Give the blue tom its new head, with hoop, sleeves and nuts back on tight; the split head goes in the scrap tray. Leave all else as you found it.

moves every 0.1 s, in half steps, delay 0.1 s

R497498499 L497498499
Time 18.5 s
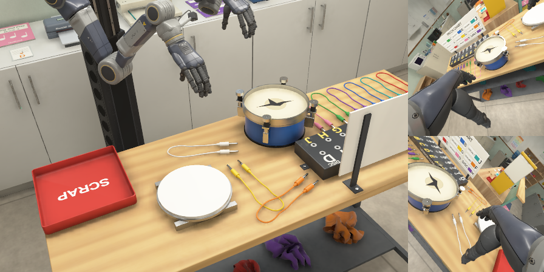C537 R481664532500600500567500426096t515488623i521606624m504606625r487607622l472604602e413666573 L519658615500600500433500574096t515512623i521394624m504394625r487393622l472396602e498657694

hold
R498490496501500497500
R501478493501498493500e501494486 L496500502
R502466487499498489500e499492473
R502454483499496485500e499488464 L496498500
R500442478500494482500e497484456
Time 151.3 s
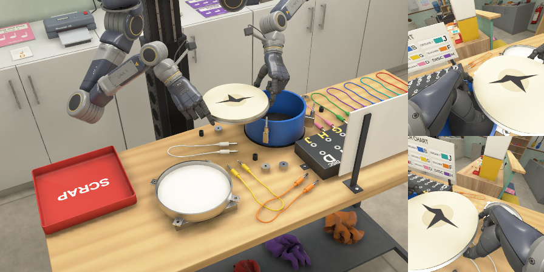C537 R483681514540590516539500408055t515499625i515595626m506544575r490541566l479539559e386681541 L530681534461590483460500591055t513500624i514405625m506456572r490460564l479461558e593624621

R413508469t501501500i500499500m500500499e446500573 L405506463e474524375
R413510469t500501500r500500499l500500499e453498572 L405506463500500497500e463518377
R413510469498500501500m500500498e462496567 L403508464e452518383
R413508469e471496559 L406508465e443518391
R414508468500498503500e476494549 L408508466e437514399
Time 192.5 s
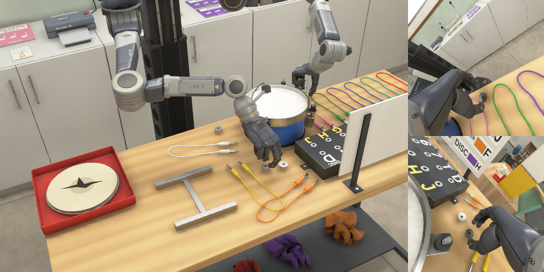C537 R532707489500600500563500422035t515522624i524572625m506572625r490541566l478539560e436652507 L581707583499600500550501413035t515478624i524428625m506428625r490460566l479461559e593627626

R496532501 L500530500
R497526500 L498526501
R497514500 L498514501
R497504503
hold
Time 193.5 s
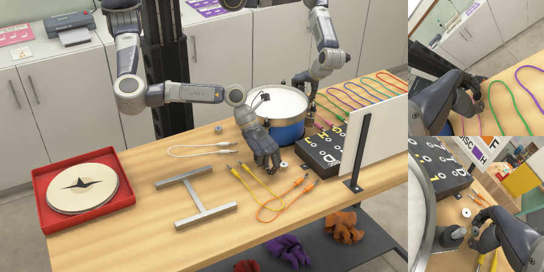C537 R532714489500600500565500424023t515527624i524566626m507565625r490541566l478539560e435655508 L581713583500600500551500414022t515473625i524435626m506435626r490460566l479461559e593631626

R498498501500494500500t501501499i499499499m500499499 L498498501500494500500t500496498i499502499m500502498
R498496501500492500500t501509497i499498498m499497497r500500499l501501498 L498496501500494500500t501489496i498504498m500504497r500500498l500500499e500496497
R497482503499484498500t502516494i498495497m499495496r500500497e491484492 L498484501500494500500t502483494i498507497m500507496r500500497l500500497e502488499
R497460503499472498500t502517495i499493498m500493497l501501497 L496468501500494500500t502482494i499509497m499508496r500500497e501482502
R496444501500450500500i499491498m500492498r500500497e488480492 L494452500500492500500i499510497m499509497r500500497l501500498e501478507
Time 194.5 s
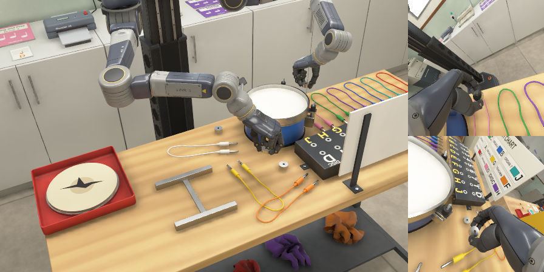C537 R532693491499600499600501491019t515529624i524563625m506563625r490541559l479540554e430644504 L579695582500600500566500425019t515471624i524436625m506437625r490460560l479460554e593620631

R501424528502404499500 L460432479500480500500t501483495r500499498l500499498
R502430543503402500500 L450440472500478500500e497476487
R506444556500402500500r500501498l500501498 L441454469500478500500e497480479
R506470569500404500500 L436468465500480500500r499499499l500499499e499498472
R506496571500410500500 L439482466500482500500
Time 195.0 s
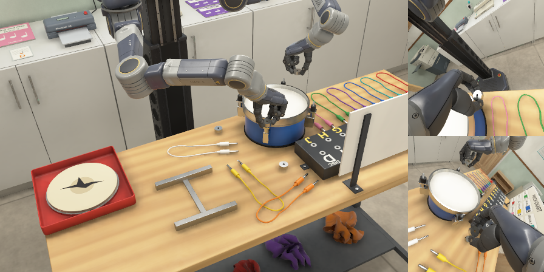C537 R533676501500600500569500572019t515529624i524563625m506563625r490542556l478542552e449637507 L567680574500600500580500440019t515471624i524437625m506437625r490459557l479459552e592615628

R504512557500428500500 L452492472498486501500
R503516537498450501500 L467498483498492501500r500499499
R499510517498476501500 L481500493500496500500
R497502505
hold
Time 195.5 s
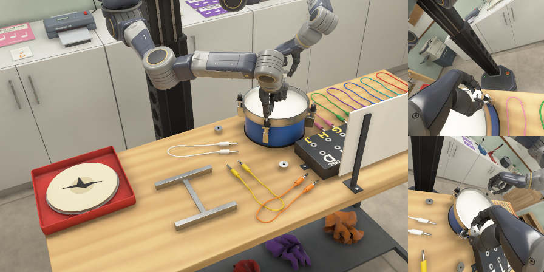C537 R535678512500600500528500596019t515529624i524563625m506563625r490542556l478542551e460637511 L558678569500600500585500447019t515471624i524437625m506437625r490458556l478458551e592616625

R496500501t500516495r499501500
hold
hold
R496500501
L498498501
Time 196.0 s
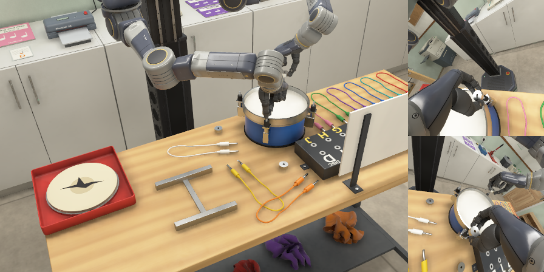C537 R535679512500600500528500596019t514529624i524563625m506563625r490543556l478542551e460637511 L558678569500600500585500447019t515471624i524437625m506437625r490458556l478458551e592616625

hold
hold
R497502503 L497504503
R497506505 L494508502
R497508505 L493508501
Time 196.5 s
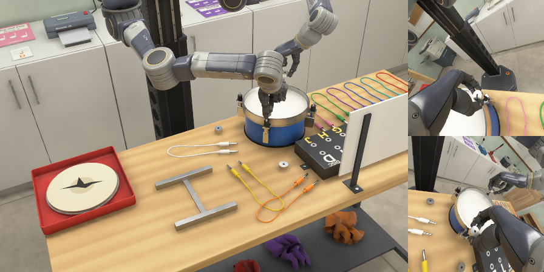C537 R535680512500600500528500596019t514529624i524563625m506563625r490543556l478542551e460638511 L558679569500600500585500447019t515471624i524437625m506437625r490458556l478458551e592617625

R496508501 L494508500
R497508500 L496510501
R497508500 L497510503
hold
hold
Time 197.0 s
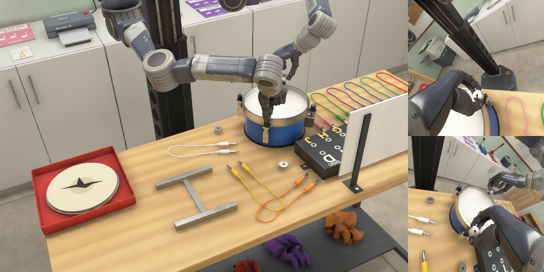C537 R535682512500600500528500596019t514529624i524563625m506563625r490543556l478542551e460639511 L557682569500600500585500447019t515471624i524437625m506437625r490458556l478458551e592618625

L497498500
hold
hold
hold
hold
L496498501
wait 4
Rt502516495i498491497 Le503532497
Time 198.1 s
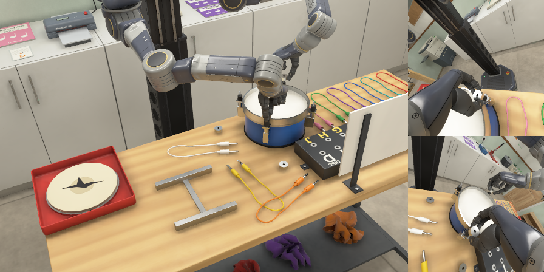C537 R535682512500600500528500596019t514529624i524563625m506563625r490543556l478542551e460639511 L557682569500600500585500447019t515471624i524437625m506437625r490458556l478458551e592619624

Re503492500 Le504556502
Le504562499
L497498500500496500500e500564500
R497502503500504500500 L497498500500468500500e498558523
R497506503500510500500 L497500503500436500500
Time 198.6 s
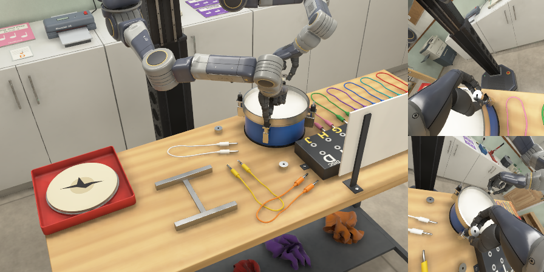C537 R535682512500600500529500596019t514529624i524563625m506563625r490543556l478542551e459638511 L557682569499600500590501456019t515471624i524437625m506437625r490458556l478458551e593634628

R497510503500532500500 L498500504502408499500e494520585
R497508503500558500500 L497500503502392499500e486508604
R496504501499584498500 L496498501499388498500
R496502501499600498500e405522479 L498498501499390498500e471498607
R496500501502600499500 L498500501500398500500
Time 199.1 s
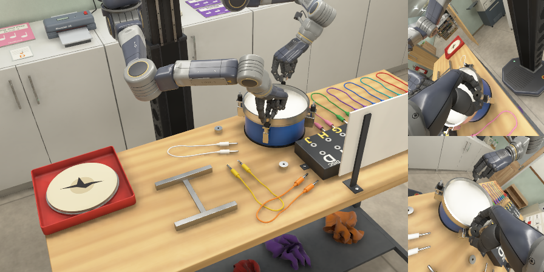C537 R535684512499600499578501562019t514529624i524563625m506563625r490543556l478542551e442644506 L557682569500600500587500549019t515471624i524437625m506437625r490458556l478458551e588637655

R497500500502594499500e437492488 L498502501500406500500e469476577
R497500500502588499500 L498500501500412500500
R497500503500580497500 L497500503500420500500e478454545
R498500501500576500500e495484497 L497500503500426500500
R498500501500574500500 L497500503500428500500e491462511
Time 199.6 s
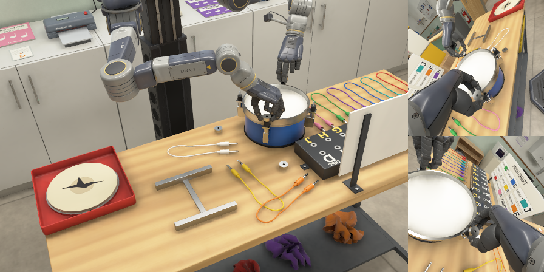C537 R535684512500600500599500487019t513529624i524563625m506563625r490543556l478542551e431640503 L557682569500600500525500597019t515471624i524437625m506437625r490458556l478458551e581627670

R498500501500574500500 L497500503500428500500e503518500
R498500501500574500500 L497502503500426500500
R498498501500576500500 L497502503502424499500
R497498500500580500500 L497502503503420500500
R497500500500582500500e572494517 L497500503500418500500
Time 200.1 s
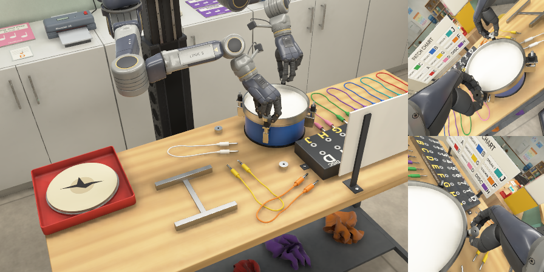C537 R535684512500600500567500426019t513529624i524563625m506563625r490543556l478542551e442638505 L557683569499600500457499590019t515471624i524436625m506437625r490458556l478458551e585630662

R497498500500582500500 L497500503502420499500
R497498500500588500500e584498530 L497500503502440499500
R497498500502602499500 L498498501502470499500
R498498501499586498500t504516495m500494498e575504538
R497498503498544501500
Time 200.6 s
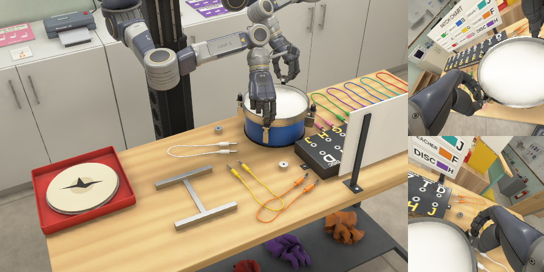C537 R535684512500600500491500400019t513528624i524563625m506563625r490543556l478542551e463638513 L557683569499600499423500564019t515471624i524436625m506437626r490458556l478458551e592632643

Lt501484496i498511497r500499500
L496500501
hold
hold
hold
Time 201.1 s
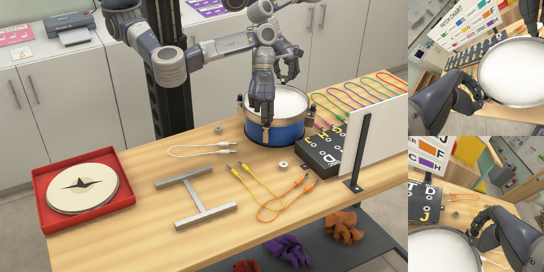C537 R535684512499600500486500401019t515529624i524563625m506563625r490543556l478542551e465638514 L557683569499600500423500564019t515471624i524437626m506438625r490457556l478458551e592632643

R497496500
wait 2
R498498501499496498500t501508498i499495499m500497499 L496500501502504499500
R498496501499488498500t500501500i500501500m500500501 L496502501502512499500
R498496501502464499500t500499500i500502500m500502500 L496502501500536500500
R498498501500440500500t500498500i500503500m500503500e451494474 L496502501498560501500
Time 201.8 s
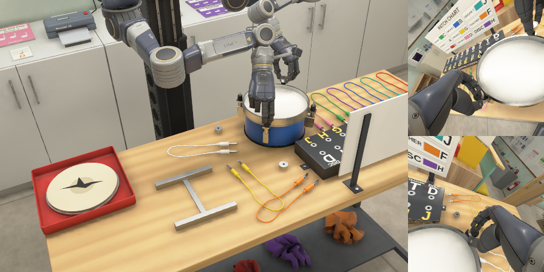C537 R535684512500600500499500400022t514527624i524565625m506564626r490543556l478542551e462637512 L557684569500600501432499573019t514471624i524437626m506438625r490457556l478458551e590632648

R497498503500428500500t500497500i500503500m500503499 L494502502498574501500
R495498504500422500500e431498472 L494502502501578502500e462468591
R496500501500424500500t500499500m500501500 L494502502501578502500
R494500500500428500500i500502500m500502500r500499504l501498502e432502479 L495502504498574501500e476468542
R496500501502430499500m500502500l501498503 L495500504498572501500
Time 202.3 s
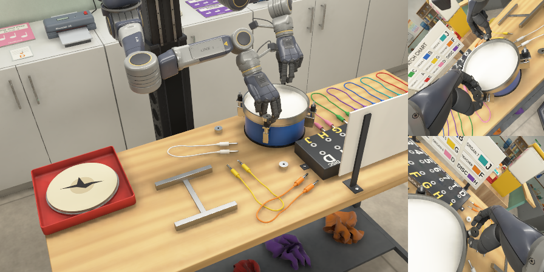C537 R535684512500600499564500423028t514524624i524568625m506568625r490543557l478541551e444637505 L557684569500600501495499600018t514471624i524437626m506437625r490457556l478458551e581624669

R496498501500428500500r500498507l501498506 L497500503498572501500
R496498501500426500500m500501500r500500504e449508493 L496500501498574501500e508570488
R497498500500426500500r500501503e458494494 L496500501498576501500
R497498500500424500500r500500502l500500502 L497500503500578500500
R497498500500420500500 L497500503500580500500
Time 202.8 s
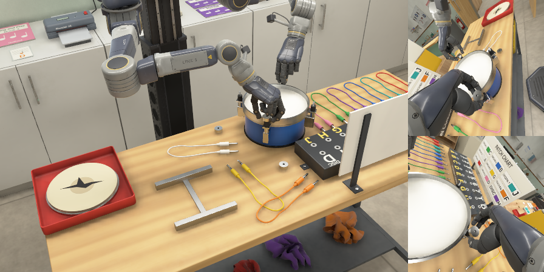C537 R535684512500600500598500482030t514524624i524569625m506569625r490542564l479539558e432638503 L557684569500600500560500580018t514471624i524437626m506438625r490457556l478458551e584636665

R497500500500418500500l500500502 L496500501500582500500
R496500501500416500500r500499501 L497500503500584500500e530508421
R497498503500412500500 L497500503500588500500
R498500501500404500500r500499501e569504512 L497500503502596499500t503483495m501507497e527492403
R498500501500398500500 L497500503500602500500
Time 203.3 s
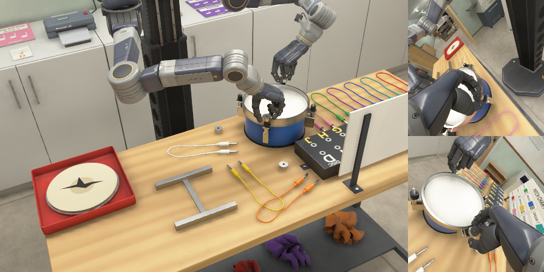C537 R535684512499600500581500559030t514524624i524569625m506569625r490540565l478539560e440643505 L557684569499600500599501510019t514472625i524437626m506438625r490457556l478458551e591639643

R498498501500394500500 L497500503500606500500e515474398
R497498503500402500500e608462534 L497500503500596500500e506442405
R497496503499440498500 L497498503500558500500
R496496501499480498500 Le500478479
hold
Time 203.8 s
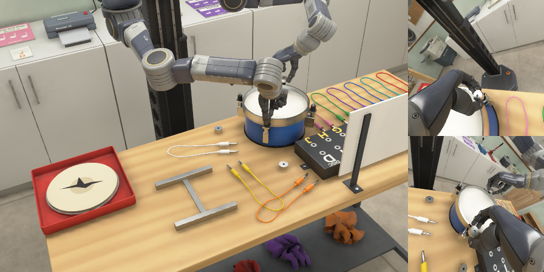C537 R535684512500600500527500596030t514524624i524569625m506569625r490540566l478539560e459638511 L557684569499600500585501447019t515472625i524437626m507438625r490457556l478458551e593630625

L497498503500500497500
hold
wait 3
R496500501
hold
hold
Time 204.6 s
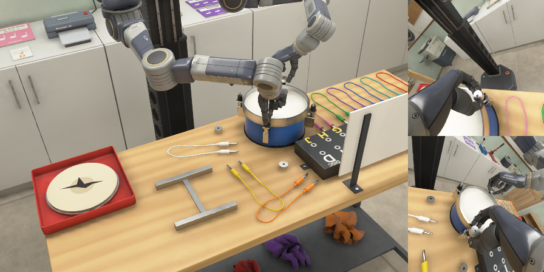C537 R535684512500600500528500596030t514524624i524569625m506569625r490540566l478539560e459638511 L557684569500600500585500447019t515472625i524437626m507438625r490457556l478458551e593629625

Ri500499500 Lm499506498
R497500503500504500500t501508500i500491500m500491500 L498500504500496500500t501492498i499505499m500503499
R497498503500512500500t501511500i500488500m500488500 L500498503500488500500t500501500i500499500m501500500
R497498503500536500500t500510501i500494500m500490500 L500498503500464500500t500502500i500498500m501498500
R496500501500562500500t500502499i499498499m500499498e431514475 L500498503500436500500t501502500i500497500m500497500
R496500498499586498500t502509497i498496498m500496497r500500498l501500498 L500498503500412500500t501503500i500496500m500497500
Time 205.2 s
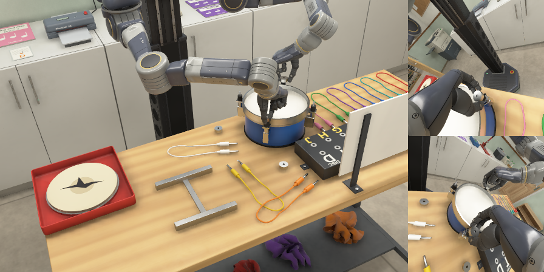C537 R535684512500600500551500586020t514528626i525563626m506565627r490540566l478539560e451640507 L557683569499600501596501471024t514475625i524435626m507435626r490457556l478458551e593630632

R497502500499602498500t502516494i498493497m500492495r500500497 L498498501499398498500t501503500i500495500m499495500r500501502l500501502e487500601
R497498500499600498500i498492497r500500497l501500497 L496498501500400500500t500501500m499496499r500503504l501502503
R497498500502592499500r500500497e440480488 L496498501500410500500m499497499r500502506l501502506e476492586
R498498501502586499500r500500497l501500497 L497498500500416500500m500499500r500500504l500501503
R497498500500582497500r500500497 L498498501500420500500r500500503e472474569
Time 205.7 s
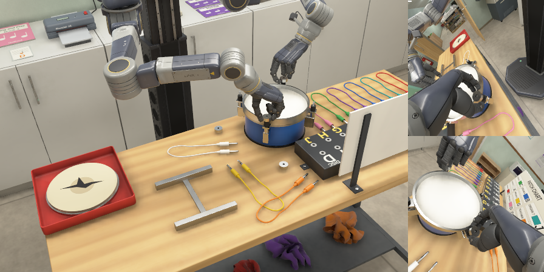C537 R535684512499600500599501515019t515530624i524563625m507565625r490540561l479539556e432637503 L557683569500600501583500556031t515476625i524430626m506429625r490459562l479460556e588629657

R497498500499580498500r500500497l500500498e495472497 L497498500499422498500m500501500r500500502l500500502
R497496500500576500500r500501497l500500498 L497500500499424498500r500500502
R497496500502572499500 L496498501498430501500r500500502e475442529
R497496500500568497500m499491497r500501498l500501498 L497498500500432500500r500500502l500500502
R497496500499566498500 L496500501500434500500e487446503
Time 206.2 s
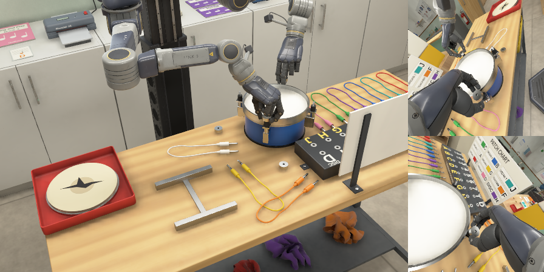C537 R535684513500600500586500449019t515530624i524563625m507565625r490541558l479540553e436631503 L557684569500600501528499596031t515476625i524430626m506430625r490459565l478460558e580614668

R497496500500562500500 L493498501500438500500e497484500
R497496500500562500500r500501499l500501499 L496498501500440500500e509524498
R497498500500568500500 L497498500500434500500l501501500e522568486
R497498500500574500500 L496498498500426500500e536590462
R497496500500580500500r499502499l500501500 L499498498500418500500
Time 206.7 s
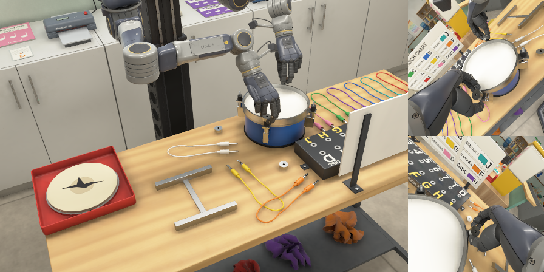C537 R535684512500600500539500408019t515530624i524563625m506565625r490542556l478541551e451629507 L556684570499600501468499595031t515476625i524430626m506430625r490459566l479461559e584623665

R497496500500586500500 L500498497502412499500
R497498500500580500500e574508537 L497498497500418497500
R496498501500548500500 L496496498500450497500
R496496501498516501500 L498498501502482499500
hold
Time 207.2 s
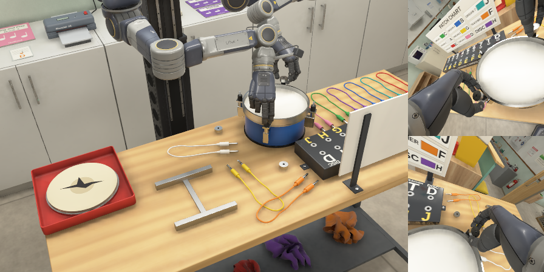C537 R535684512500600500486500401019t514529624i523562625m506564625r490543555l478542551e465631513 L557683569499600499423500564031t515476625i524430626m506430625r490459566l479461559e592629642

R495496504500500500500 L497500503502500499500
L496498501
hold
R496496501500498500500t501511497i499495499m500494498 Lt500494500i500506500m500505500
R496496501500496500500t500503499i500499499m500498499 L497500503500504500500t500487500i500513500m500512500
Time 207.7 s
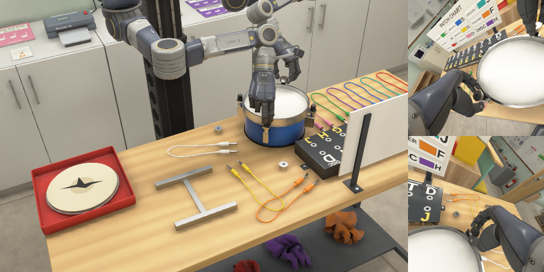C537 R535684512500600500486500401019t515529624i524563625m506564625r490543555l478542551e465631513 L557683569500600500423500564028t515475625i524432626m506432625r490459566l479461559e592629642

R496496501500486500500t500499500i500501500m500501500 L497500503500514500500i500509500m500512500
R496498501500462500500t500498500i500502500m500502500 L496500501500538500500t500496498i499502498m500500499
R496498501500438500500t500497500i500503500m500504500e447492472 L494500502500562500500t501489495i498504497m500501497r500500497l500499498e470488600
R496498501500426500500t499497500i500503500m500504500 L493500504500574500500t502483494i498507497m500505496l501500497
R496498501500424500500e430496471 L494498502498576501500t501485495r500500497l501500497e458464592
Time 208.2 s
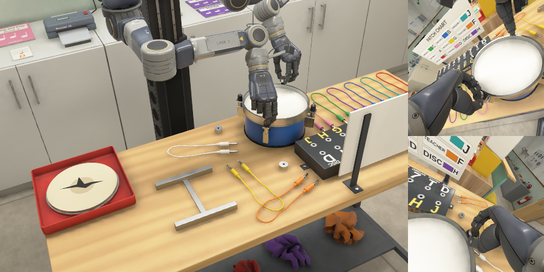C537 R535684512499600500528500404027t515525624i524567625m506569626r490543555l478542551e455630508 L557684569500600501455499589019t516469624i524435626m506434625r490459564l479461558e586627660

R496500501502426499500t500499500i500503500r500499502l500500502 L496498501498576501500t501487496i498509497r500500497l501500498
R496498501502430499500r500498506l501498505e433504481 L496498501498574501500m500508497r500500497l500500498
R496498501502430499500r500499504l501497504 L497498500498570501500r500500497l500500498
R496500501500430500500r501497504l501498504e444504490 L497496500498570501500m500507497r500500497l500500498e500538503
R496500501500430500500r500498504l500500503 L497496500498572501500e509588492
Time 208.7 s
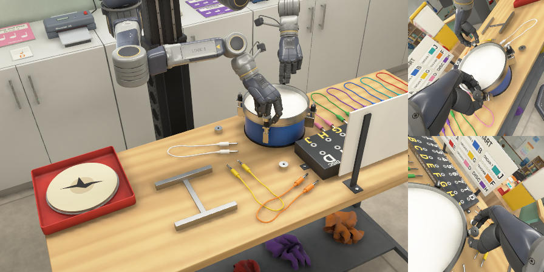C537 R535684512499600500582501442030t515524624i524569625m506570626r490541561l478539556e437630503 L557684569500600501521499598019t515469624i524435625m506435624r490460559l479461554e581623670

R497498500500428500500e462502496 L496496501498572501500r500499498l500499498
R497498500500426500500r500500502l500500502 L496496501498574501500
R496500498499424498500r500500502 L496498501499578498500
R494500500500422497500r500501502 L496496501499580498500t500486496r499499499l500499499
R496498501500420500500l501500501 L496496501500582500500
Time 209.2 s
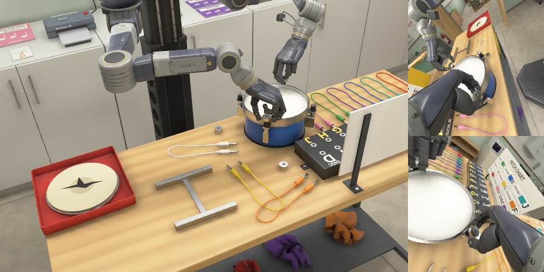C537 R535684512500600500600500508030t515524624i524570625m506570626r490540565l478539559e431636503 L557684569500600500579500561019t515469624i524436625m506435624r490459557l479460552e586638659

R497498503500416500500 L496498501500584500500e530502419
R497500500500406500500 L496498501499592498500i499507498r500499499l500499499e529488404
R496500501500398500500 L496496501499602498500e525478397
R496498501500394500500 L496496501502606499500
R497498500500396500500 L496498501502602499500e509460394
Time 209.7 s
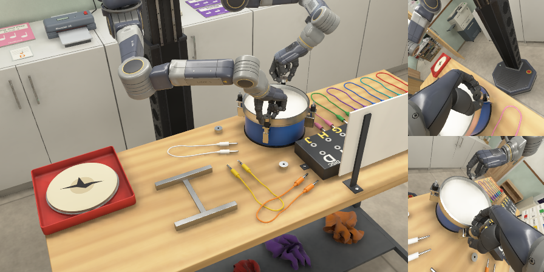C537 R535684512500600500556500583030t515524624i524570625m506570626r490540566l479539560e449640507 L557684569499600500597501477019t515470624i524436625m506435624r490457556l478458551e593636634

R497496503499430498500 L496496501500570500500e504454431
R495496504497472500500 L496496501499530498500
L494496502500506497500
hold
hold
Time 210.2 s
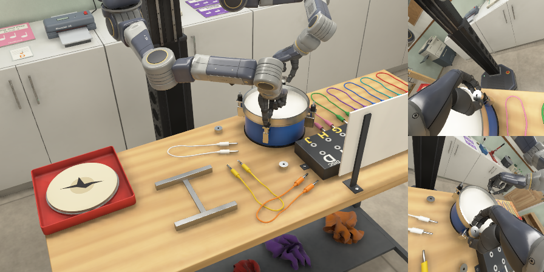C537 R535684512500600500527500596030t515524624i524570625m506570626r490540566l479539560e459637511 L557684569499600500585501448019t515470624i524436625m506436624r490457556l478458551e593630625

Le499512493
Le499530498
Le497540497
R496500501500502500500t500508500i500492500m500491500 L497498503500498500500t500492498i499503499m500502499e497532500
R496500501502506499500t500511500i500488500m500487500 L497496503502494499500t500499500i500499500m500501500e498518501
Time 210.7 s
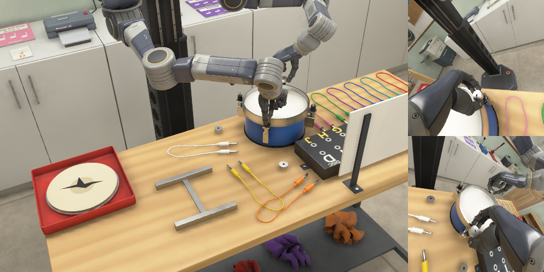C537 R535684512500600500528501596026t515526624i524568625m506568626r490540566l479539560e459637511 L557684569499600500585501448019t515470624i524436625m506436624r490457556l478458551e593637626

R496498501502522499500t500511500i500489500m500492499 L497496503502478499500t500502500i500498500m500499500e500508518
R494500500500550500500t500503499i499500499m500499498l500500499 L495498504502452499500t500503500i500497500m500497500
R494500500497576500500t502510496i498499497m500497496r500500497l500500497 L497500503502424499500t501502500i500497500m500496500e496512569
R494500500499594498500t504515494i498495497m500493496 L498500501499404498500m500498500
R496498501502602499500r500500497l501500497e409504480 L497498503499400498500e483510599
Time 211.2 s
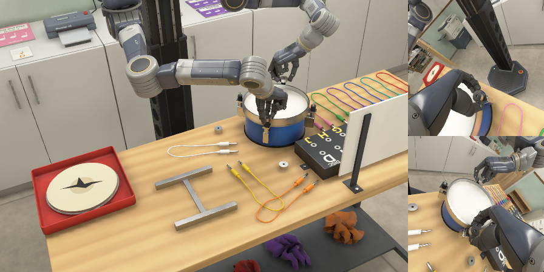C537 R535684512500600499573501569020t515531624i524566625m506566625r490540564l479539557e443642506 L557684569500600500600500499027t515474625i524432625m506432625r490457556l478458551e591640640

R497496503502596499500t502512496i498492498r500500497l501501498 L497496503500406500500t500501500r500500503l500501503
R497496503500588497500r500500497l501501498 L497498503500414500500i500499500m500499500r500501504e474502577
R497498503499584498500r500500497l500500498 L497500500500418500500m501499501r500503504l501502506
R497498503499582498500r500500497l500500498e489470496 L497498500500420500500t500501500i499499500r500502505l500501503e474486565
R498496501500580497500 L496498501500420500500r500501505l500500503
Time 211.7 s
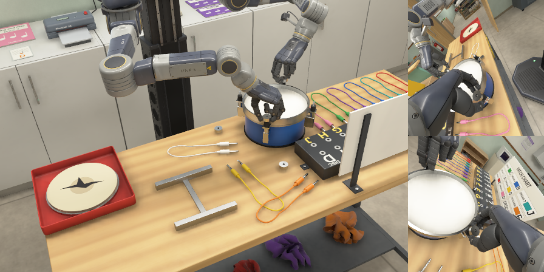C537 R534684512499600499600500493019t515531623i524565625m506565625r490540560l479540554e431635503 L557684569500600500569500573029t515475625i524431625m506431625r490460561l478460556e584639662

R498496501502580499500r500501498l500501498 L496498501500420500500r500499503l500500502
R498496501500582500500 L496498501500420500500r500500502e483460538
R498496501500580500500 L498498501500422500500r500500502e493438519
R500496500499576498500r500501499l500501499 L496500501500424500500l501500501
R500496500499574498500 L494500500500426500500
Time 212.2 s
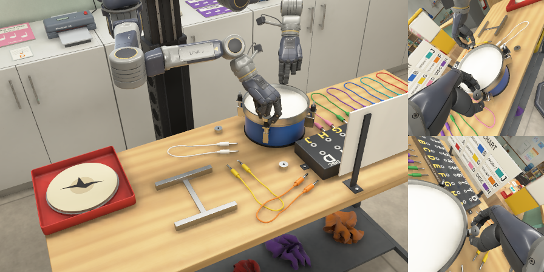C537 R535684512500600500569500428019t515530624i524565625m506565625r490541557l478541552e442631504 L557684570500600501502499600030t515476625i523431625m507431625r490460566l478460558e581627670

R498496501502574499500 L496498498500426500500
R500496500502576499500i499493498r499501499 L499498498500424500500l500501501
R499496498500582500500e576490530 L499498498500418500500
R499496498500588500500 L497498500500412500500
R497496500500570500500 L500498500499430498500
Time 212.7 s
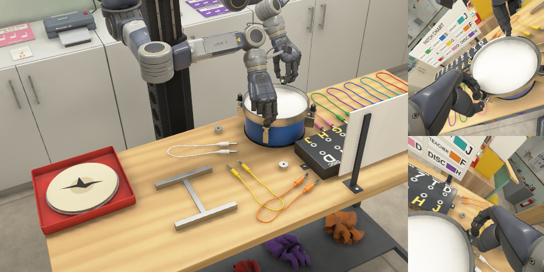C537 R535684512500600500501500400019t514529624i524564625m506564625r490542556l478542551e461631511 L557684569499600500434499575030t515476625i523431625m507431626r490460566l479461560e590631650

R497496500500534500500 L499498498500464497500
hold
Rt504514496i499495498r500501499
hold
hold
